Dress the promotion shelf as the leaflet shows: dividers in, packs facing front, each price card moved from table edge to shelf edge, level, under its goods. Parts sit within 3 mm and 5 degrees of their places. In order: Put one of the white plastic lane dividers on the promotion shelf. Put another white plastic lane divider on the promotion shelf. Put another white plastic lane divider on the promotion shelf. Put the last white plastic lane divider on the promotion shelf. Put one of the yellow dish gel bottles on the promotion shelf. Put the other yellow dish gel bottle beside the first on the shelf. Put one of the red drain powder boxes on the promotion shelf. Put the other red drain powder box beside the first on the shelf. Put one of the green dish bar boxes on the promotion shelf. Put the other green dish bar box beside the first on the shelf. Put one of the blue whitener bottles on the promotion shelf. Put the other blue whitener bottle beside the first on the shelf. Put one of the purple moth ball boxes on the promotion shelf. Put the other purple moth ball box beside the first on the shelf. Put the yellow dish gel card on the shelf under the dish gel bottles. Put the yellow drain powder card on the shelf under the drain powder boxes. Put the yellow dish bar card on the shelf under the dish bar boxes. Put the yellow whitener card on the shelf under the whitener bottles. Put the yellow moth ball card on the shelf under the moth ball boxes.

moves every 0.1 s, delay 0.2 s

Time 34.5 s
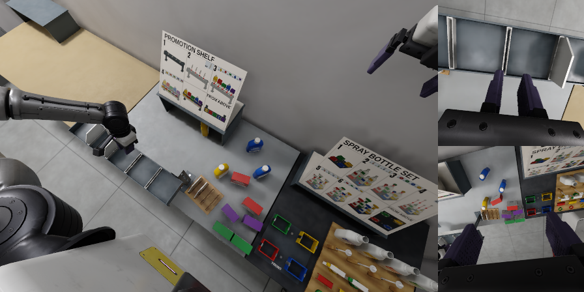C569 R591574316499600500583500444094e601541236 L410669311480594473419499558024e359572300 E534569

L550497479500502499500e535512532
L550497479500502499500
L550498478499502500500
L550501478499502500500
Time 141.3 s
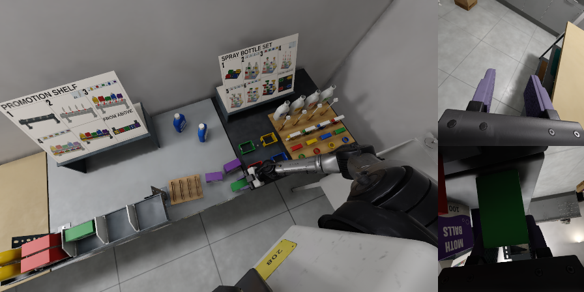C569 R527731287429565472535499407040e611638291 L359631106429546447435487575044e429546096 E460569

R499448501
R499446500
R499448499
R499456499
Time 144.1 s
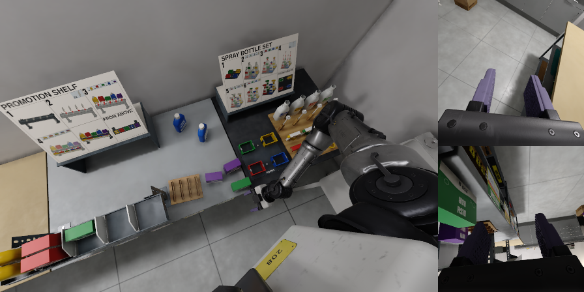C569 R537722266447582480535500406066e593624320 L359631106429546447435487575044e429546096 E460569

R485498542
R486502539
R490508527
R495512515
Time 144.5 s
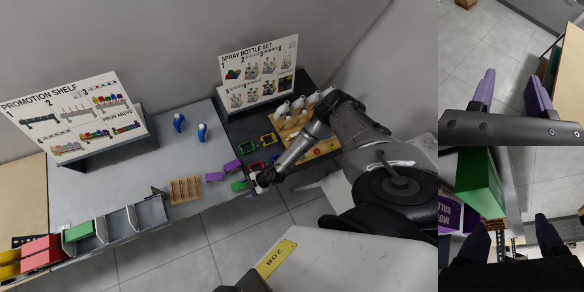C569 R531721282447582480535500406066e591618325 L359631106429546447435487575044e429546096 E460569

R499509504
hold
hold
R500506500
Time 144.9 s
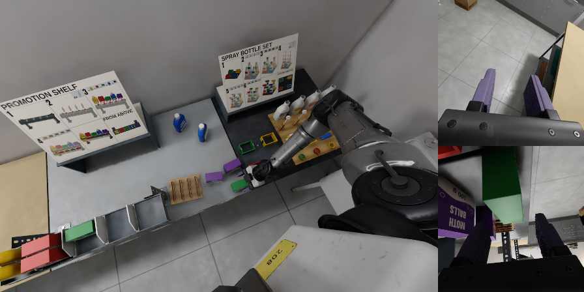C569 R529724288446582480535500406066e590619325 L359631106429546447435487575044e429546096 E460569

R500512501
R500516500
R500516500
R501514500
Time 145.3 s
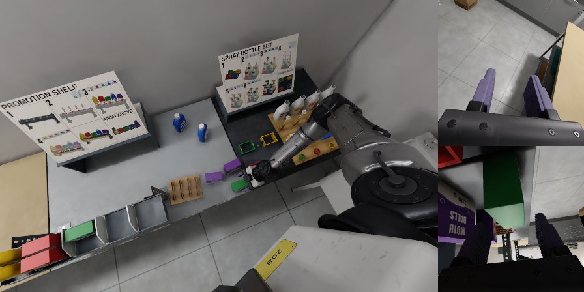C569 R529727288446582480535500406066e591621324 L359631106429546447435487575044e429546096 E460569

R501510500
R500505500
hold
hold
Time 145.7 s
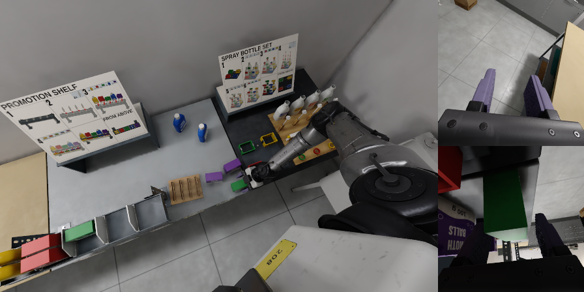C569 R529733288446582480535500406066e591625320 L359631106429546447435487575044e429546096 E460569

R501500500
R501500500500500500460
R500500500500500500460
R500500500500500500460
R500500500500500500460
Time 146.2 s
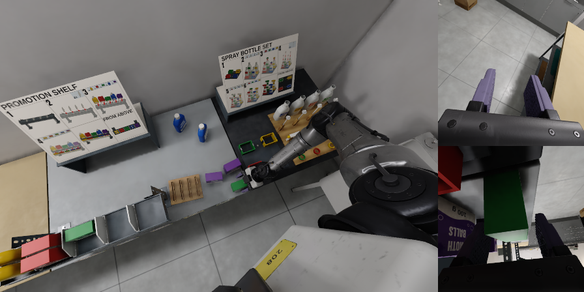C569 R529733288446582480535500406066e591626320 L359631106429546447435487575044e429546096 E460569

R500500500500500500460
R500500500500500500460
R500500500500500500490
R500500500500500500490
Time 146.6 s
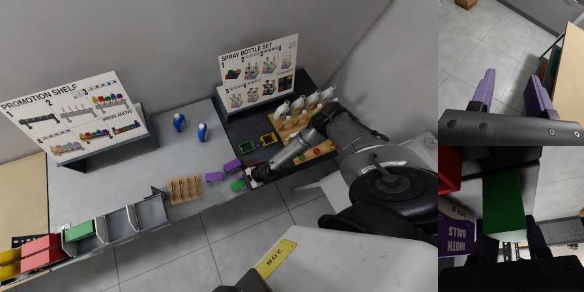C569 R529733288446582480535500406040e591626320 L359631106429546447435487575044e429546096 E460569

R500499500500500500490
R499492500
R499481500
R499466501
R500455501
R499450501
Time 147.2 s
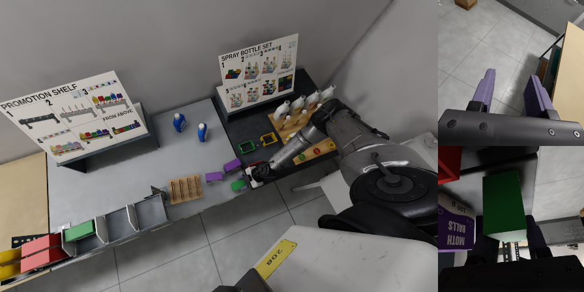C569 R529731288446582480535500406040e591623322 L359631106429546447435487575044e429546096 E460569

R496452500
R484458501e493472516
R470466504e486482512
R456475505
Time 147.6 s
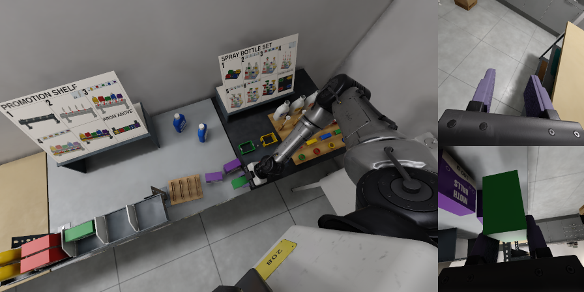C569 R528710288447582480535500406039e589607332 L359631106429546447435487575044e429546096 E460569

R449482506
R446487507
R447490507
R447491506
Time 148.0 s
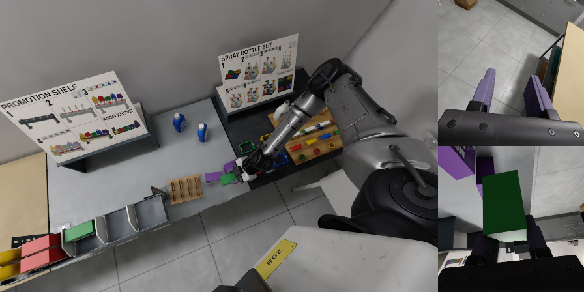C569 R512698290447582480535500406039e577601338 L359631106429546447435487575044e429546096 E460569

R446491506
R446490507
R448490507
R455488506
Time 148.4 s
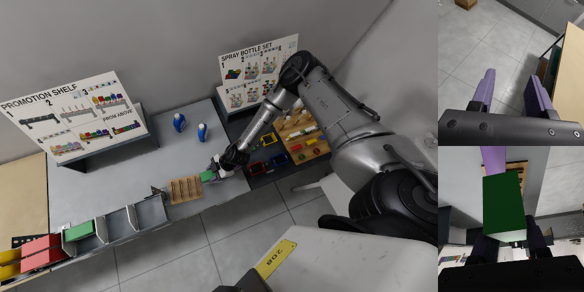C569 R489695293447582480535500406039e555597340 L359631106429546447435487575044e429546096 E460569

R465487504
R485486502
R504485500
R526486497
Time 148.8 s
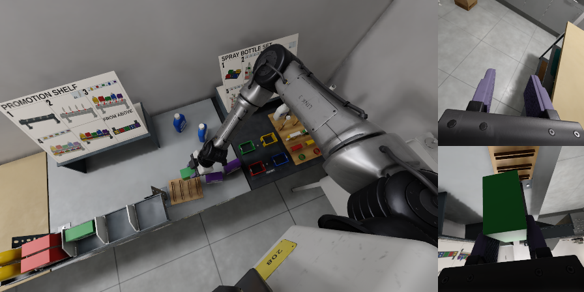C569 R470690295447582480535500406039e537591338 L359631106429546447435487575044e429546096 E460569

R540488496
R550490494e550500510
R552491494e560507506
R554492493e568509502
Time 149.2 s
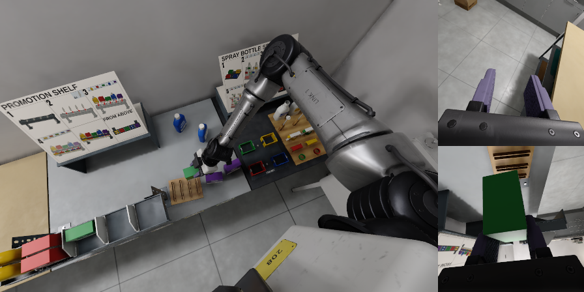C569 R478684294447582480535500406039e544587341 L359631106429546447435487575044e429546096 E460569

R554492493e572511495
R554492493e572506491
R553492493e569502486
R551492494e563497483
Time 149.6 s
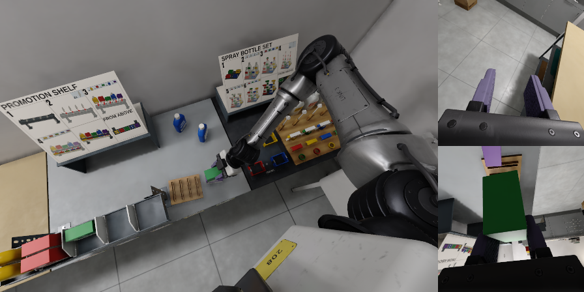C569 R498681292447582480535500406039e572590342 L359631106429546447435487575044e429546096 E460569

R547494495
R536497496
R523499497
R511500498
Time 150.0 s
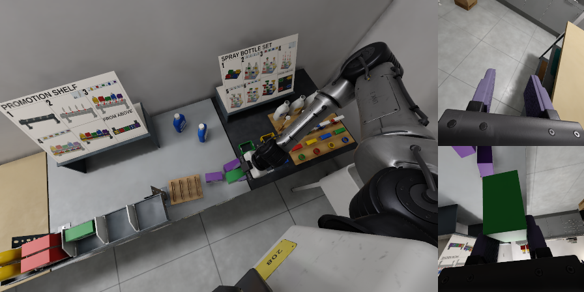C569 R523678289447582480535500406039e599589336 L359632106429546447435487575044e429546096 E460569

hold
hold
hold
hold
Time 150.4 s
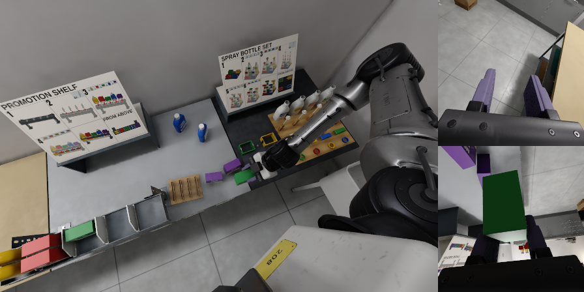C569 R529678288447582480535500406039e605588334 L359632106429546447435487575044e429546096 E460569

B500500506
B500500517
B500500530
B500500542
B500500553
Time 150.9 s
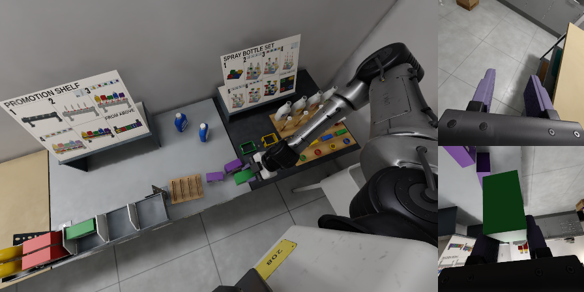C569 R529678288447582480535500406039e604588334 L359632106429546447435487575044e430546095 E460569

B500500562
B500500568
B500500574
B500500578
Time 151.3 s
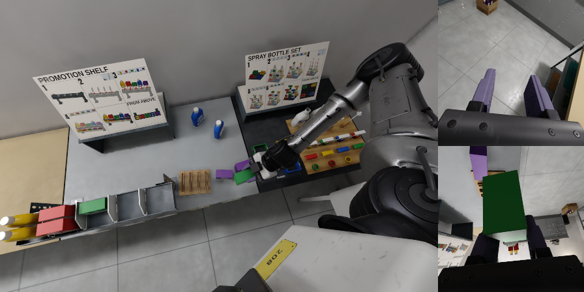C569 R529678288447582480535499406039e601588336 L359632106429546447435487575044e432546094 E460569

B500500579
B500500578
B500500575
B500500571
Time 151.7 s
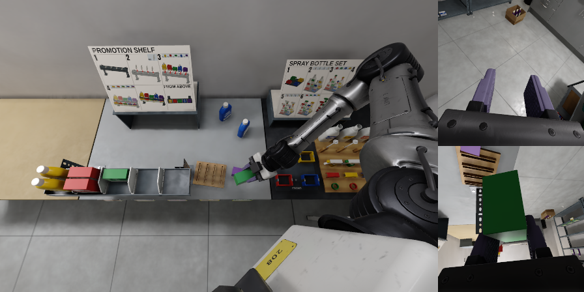C569 R529678288447582479535499406039e601588336 L359631106429546447435487575044e432546094 E460569

B500500564
B500500556
B500500545
B500500534
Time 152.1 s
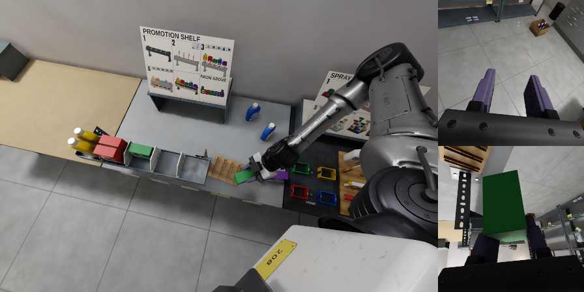C569 R529678288447582479535499406039e605588334 L359631106429546447435487575044e429546096 E460569

B500500522
B500500510
hold
hold
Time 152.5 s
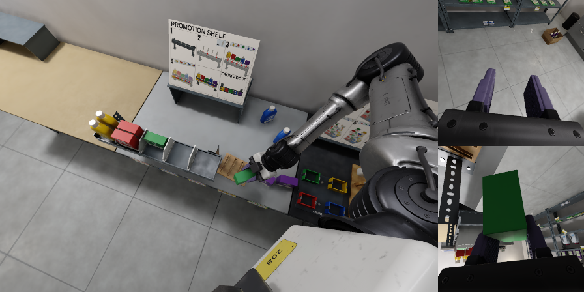C569 R529678288447582480535499406039e605588334 L359631106429546447435487575044e429546096 E460569

hold
hold
R499490502
R495481506e504487501
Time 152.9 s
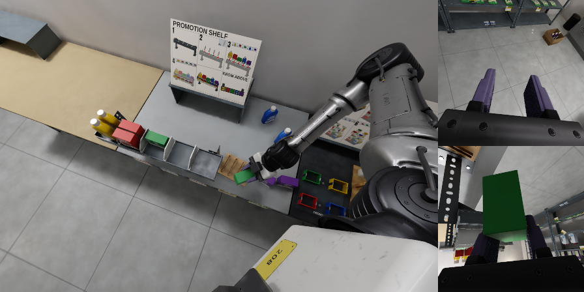C569 R529678288447582480535500406039e605588334 L359631106429546447435487575044e429546096 E460569

R487475516501502500500e503484502
R477474525501504501500
R469477534502506501500
R465483540502508501500
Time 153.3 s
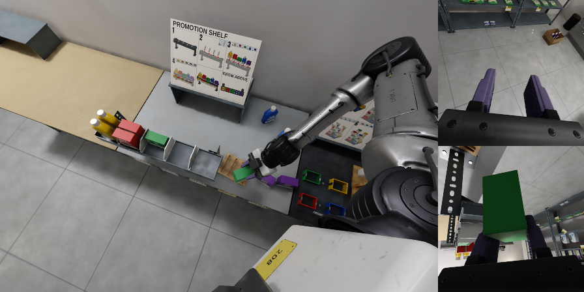C569 R526671291447582480534500406039e606583334 L359632106429546447435487575044e429546096 E460569

R464489542502509501500
R463493542503510501500
R461494541503511501500
R460494538503511501500
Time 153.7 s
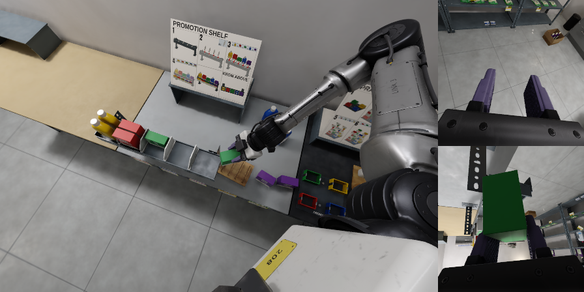C569 R512664307444582488524503403039e598577339 L359631106429546447435487575044e429546096 E460569

R457494533503510501500
R454494528503510500500
R450494521503510500500
R447494515504511500500
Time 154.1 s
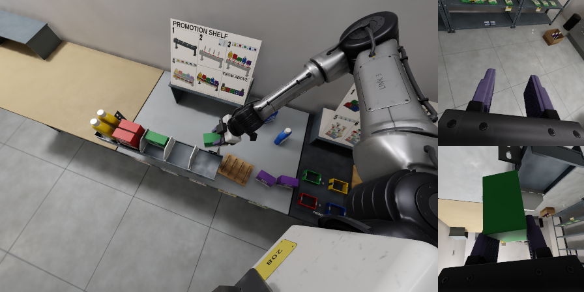C569 R495662323442582501509507401039e584576343 L359632106429546447435487575044e429546096 E460569

R446494506503511501500
R447494498503510501500
R448495491503510500500
R448495485503510500500
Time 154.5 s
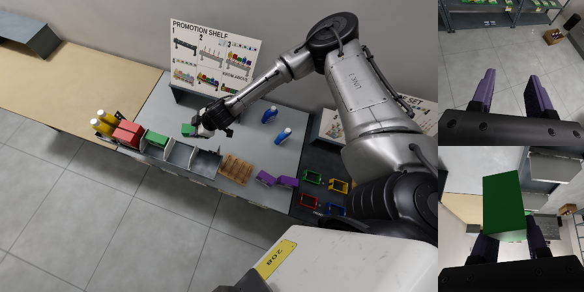C569 R473660329443581513493511401039e565579345 L359631106429546447435487575044e429546096 E460569

R449496482503510500500
R450497481503510500500
R451502480503510499500
R452507480503508499500
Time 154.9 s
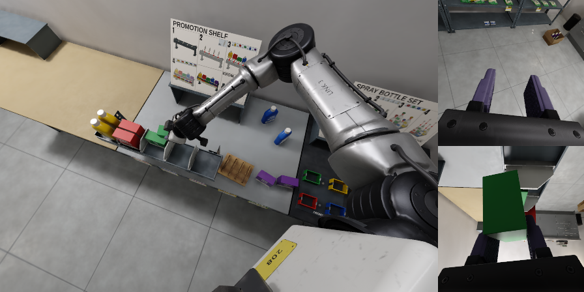C569 R451658324447581525479516404039e542583341 L359631106429546447435487575044e429546096 E460569

R458515483502505500500
R468523488501503500500
R482530494
R493532499
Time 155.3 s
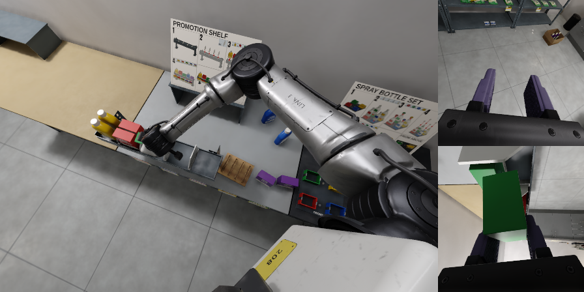C569 R431661316451580534468519407039e520589332 L359631106429546447435487575044e429546096 E460569

R500529501
R502522501
R501512501
R501504501
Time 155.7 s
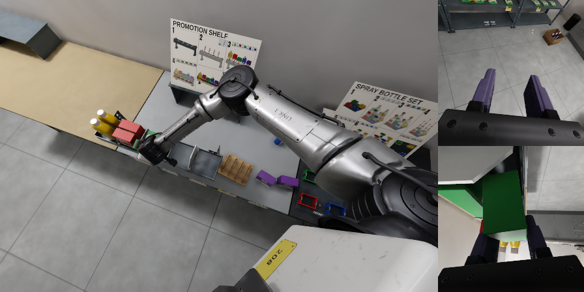C569 R425672315451580534467519408040e515597325 L359631106429546447435487575044e429546096 E460569

hold
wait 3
R501501501
R501504501
R502505501
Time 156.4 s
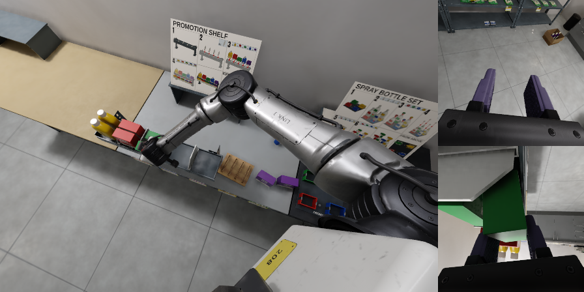C569 R426677315451580534467520408040e515599324 L359631106429546447435487575044e429546096 E460569

R502505500501500501500
R501505501
R501506501
R500505501
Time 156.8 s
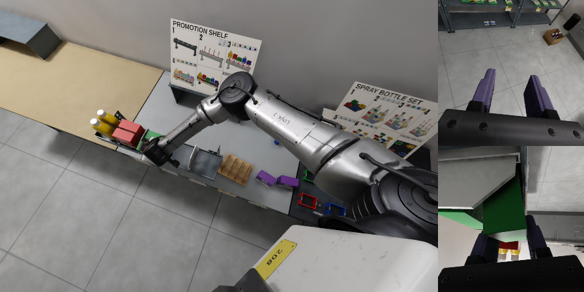C569 R427679315451580535467520408039e515601324 L359631106429546447435487575044e429546096 E460569

R501505501
R501504501
R500502501
hold
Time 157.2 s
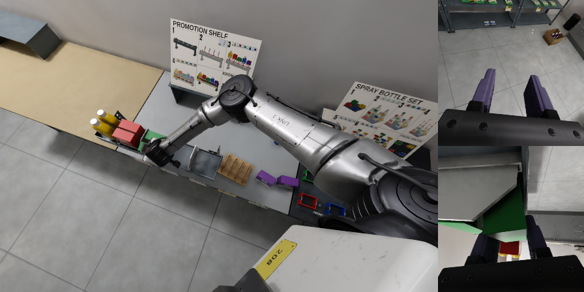C569 R427682316451580535467520408040e515603323 L359631106429546447435487575044e429546096 E460569

hold
R500501500500500500510
R500501500500500500504
hold
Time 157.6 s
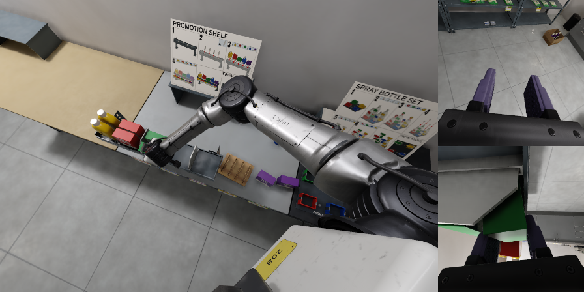C569 R427682316451580535467520408040e515603323 L359631106429546447435487575044e429546096 E460569

hold
R500500500
R500497500502500500500
R500494500505500499500
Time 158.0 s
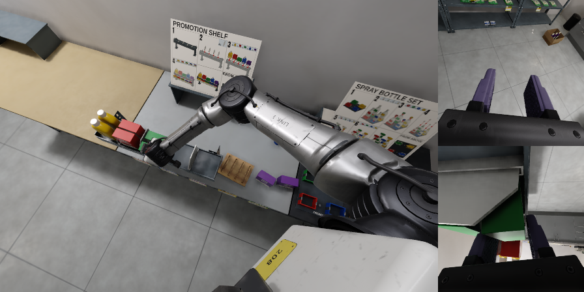C569 R427682316451580535467520408044e515603323 L359632106429546447435487575044e429546096 E460569

R499492500507500497500
R499491499508500497500
R500492499507500498500
R501494500505500498500
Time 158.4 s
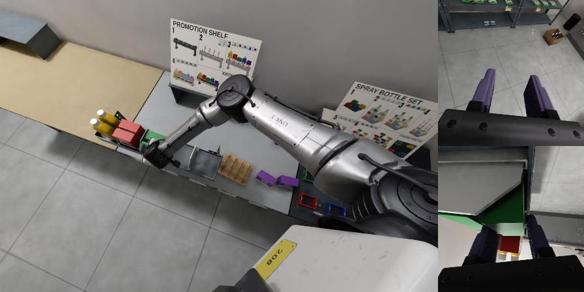C569 R427680316453578541467528410044e514602323 L359631106429546447435487575044e429546096 E460569

R501496503
R501497506
R502499506
R501499502
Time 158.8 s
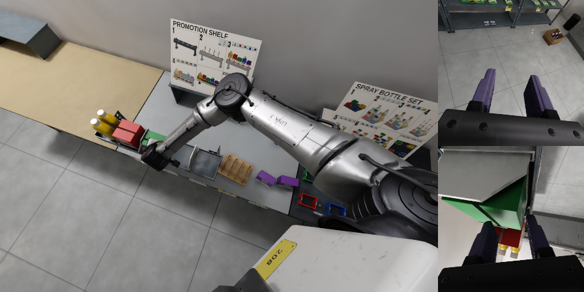C569 R427678316455577546468534411044e512600323 L359631106429546447435487575044e429546096 E460569

R499495497
R498488494
R498479492
R501475493
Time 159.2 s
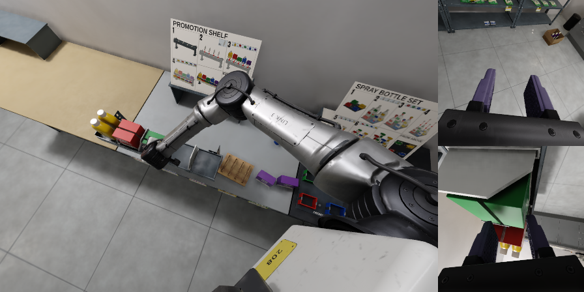C569 R427676317455577546468534411044e513599323 L359631106429546447435487575044e429546096 E460569

R513480501500502500500
R527489510500504500500
R540500519499509499500
R546507523497514499500
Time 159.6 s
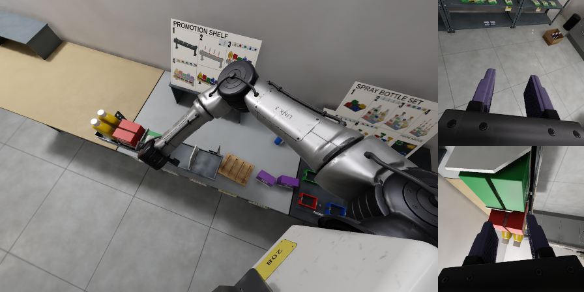C569 R429668315455577546467534412044e514594326 L359631106429546447435487575044e429546096 E460569

R545511523496517499500
R541510522497518499500
R537509520497519499500
R536509519496519500500
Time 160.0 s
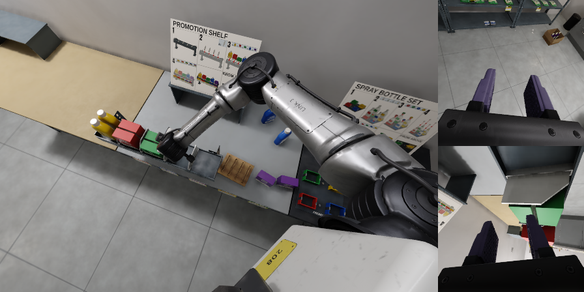C569 R449670325466579551450531419044e527594333 L359632106429546447435487575044e429546096 E460569

R535509519496519500500
R535509519497519500500
R535509517497519500500
R535509518496520501500
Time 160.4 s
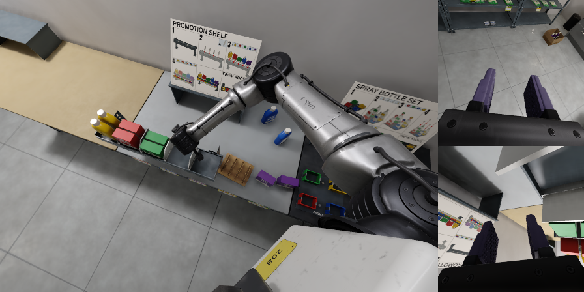C569 R464673333482582554429527435044e538597337 L359632106429546447435487575044e429546096 E460569

R535509518496519501500
R535509518497519501500
R535509517497519501500e522501503
R535509517497519502500
